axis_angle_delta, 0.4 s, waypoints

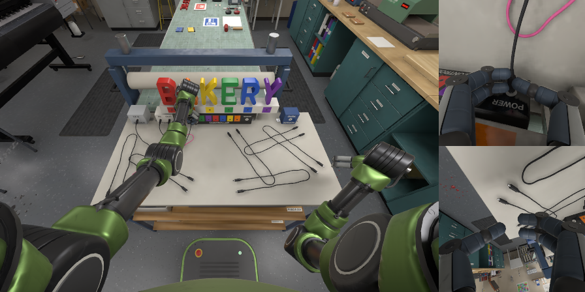R 423 -482 136, 48 12 -87, 10 98 19, 17, tips 0 -17 129, 12 17 131, -12 16 130. L 739 153 33, 5 -22 -98, 9 97 -21, 2, tips 0 9 126, 12 -10 130, -12 -10 130. Base. Head 0 55. Camera 103 -1 720, 57 0 -82, 0 -100 0

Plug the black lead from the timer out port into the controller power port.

right position: 0.1 0.0 -0.1; rotation: 0.42 0.90 0.10 0.1; thumb: 0.0 0.0 -0.1; index: 0.0 -0.1 0.0; middle: 0.0 0.0 0.0
left position: 0.6 0.0 0.2; rotation: 0.01 -1.00 0.10 0.4; gripper: 0.0; thumb: 0.0 -1.6 -1.2; index: 0.0 1.6 -1.1; middle: 0.0 1.8 -1.1
base: 0.0 0.0 0.0
